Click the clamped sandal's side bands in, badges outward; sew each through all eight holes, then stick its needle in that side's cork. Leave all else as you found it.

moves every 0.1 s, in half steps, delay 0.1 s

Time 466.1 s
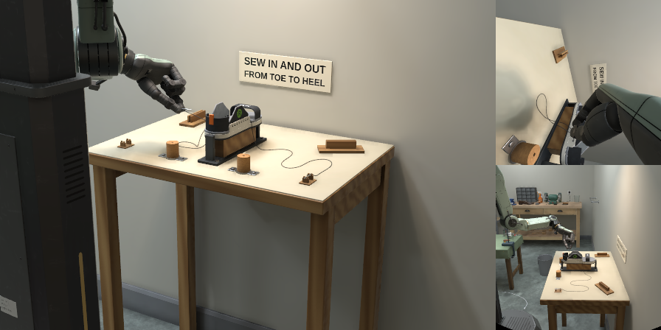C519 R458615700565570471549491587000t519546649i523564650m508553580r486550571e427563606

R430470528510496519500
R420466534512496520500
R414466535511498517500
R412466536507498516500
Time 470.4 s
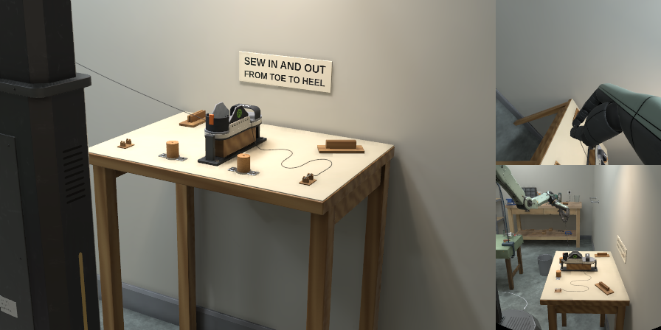C519 R373584733540591490546490588000t519546649i523564650m508553580r486550571e391539642

hold
hold
hold
hold
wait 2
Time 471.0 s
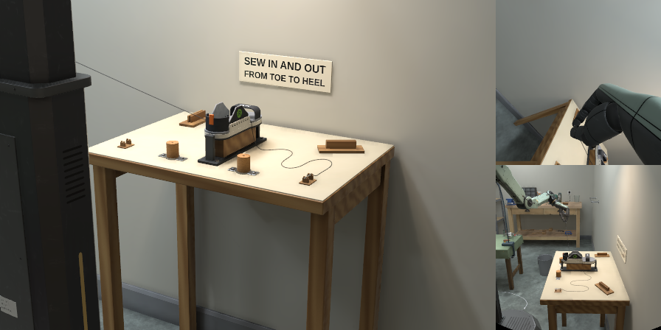C519 R372584734540591490546490588000t519546649i523564650m508553580r486550571e390538642

R524506486509510505500
R548514474518520508500
R560520467522524510500
R560518467524524511500
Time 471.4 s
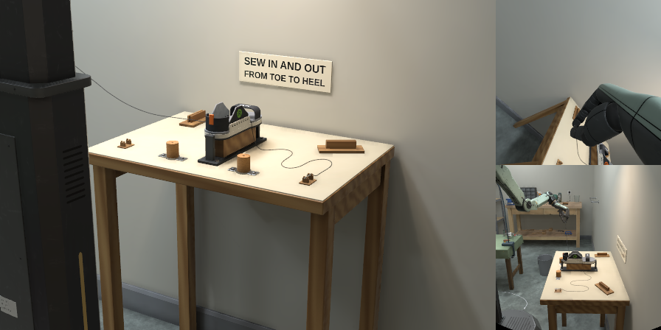C519 R376586731536593493553485584000t519546649i523564650m508553580r486550571e394543638

R560518467525524509500
R557520467523524508500
R554520468523524508500
R554518468522524510500
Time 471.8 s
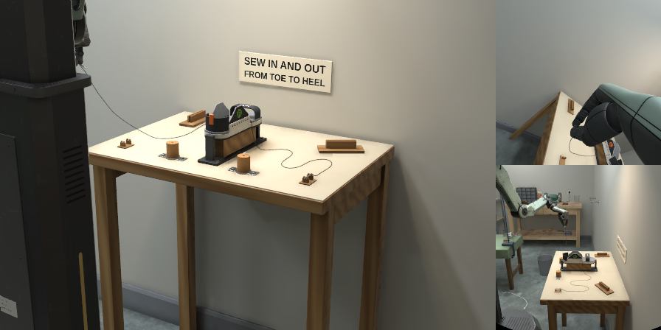C519 R389590725528596505569477569000t519546649i523564650m508553580r486550571e404552627

R555518466522524510500
R555518466523526508500
R555518466523526508500
R552518467522524510500
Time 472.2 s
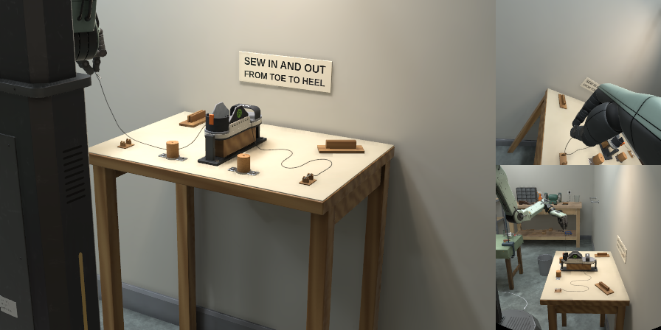C519 R401594718522596518582472550000t519546649i523564650m508553580r486550571e412558617

R552520464522524510500
R553520465523524508500
R553520465523524508500
R552520464523524508500
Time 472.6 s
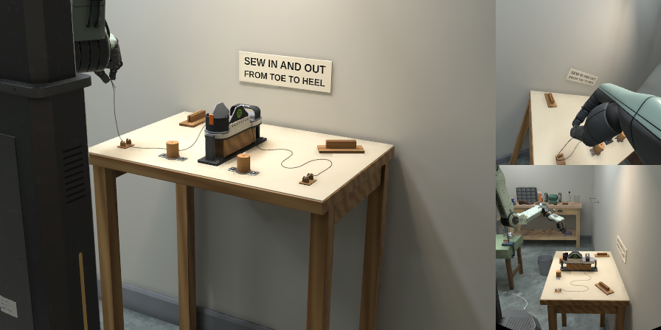C519 R413598711519593531592472529000t519546649i523564650m508553580r486550571e420562607

R552522463522524510500
R552522463522524510500
R553522461523524508500
R553522461525526509500
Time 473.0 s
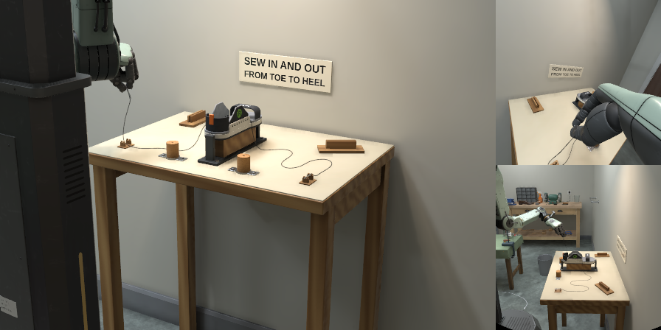C519 R425602704518588543597477507000t519546649i523564650m508553580r486550571e426564597

R553524461524526511500
R553526461522524510500
R554530459523524508500
R552532460523524508500
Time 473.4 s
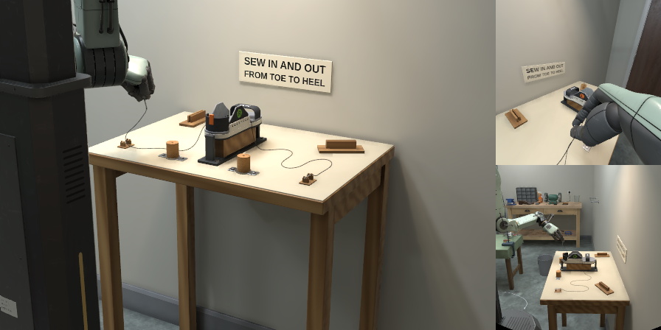C519 R437607696520581555598486485000t519546649i523564650m508553580r486550571e432564588

R551532462522524510500
R547534464522522510500
R543536467520520509500
R537536470517520507500
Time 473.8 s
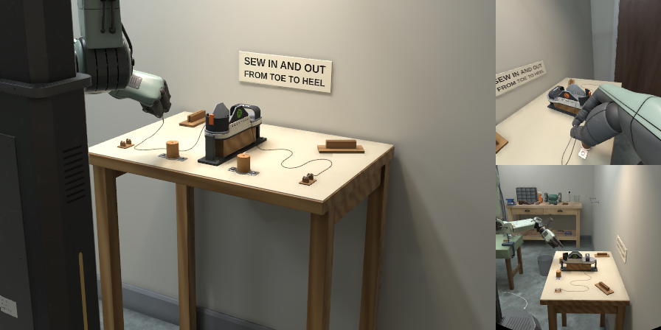C519 R447613689525573564595496468000t519546649i523564650m508553580r486550571e435564579

R524534481511514504500
R510530494
R501518498
hold
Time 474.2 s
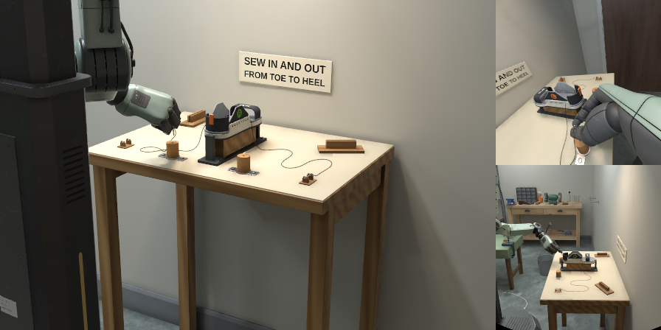C519 R455622684529567568590505457000t519546649i523564650m508553580r486550571e435564577

hold
hold
hold
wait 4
R502500501500490500500
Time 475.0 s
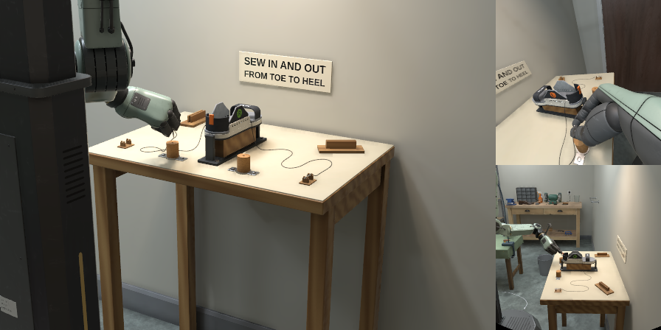C519 R454622684529567568590505457000t519546649i523564650m508553580r486550571e435564577

R504502500500480500500
R504502497500478500500
R504500497500478500500
R503500499500476500500
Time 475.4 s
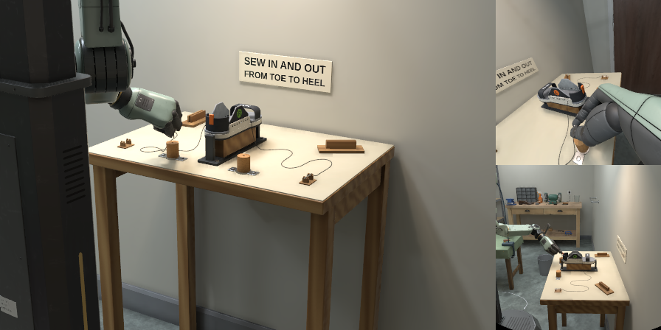C519 R455623684523567570594505466000t519546649i523564650m508553580r486550571e437563572

R502500501502478501500
R503502499502484501500
hold
hold
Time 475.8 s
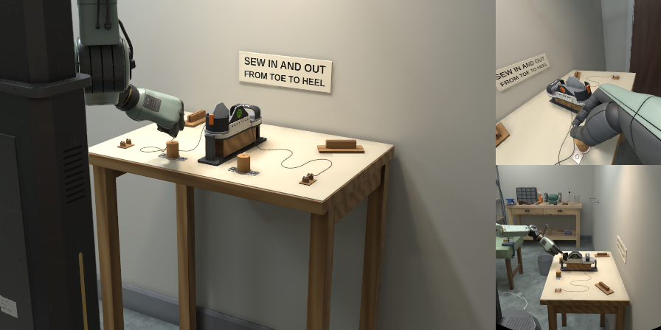C519 R455623684509567573598505483000t519546649i523564650m508553580r486550571e437562564

hold
hold
R499502502501502503500
R499504502501504507500
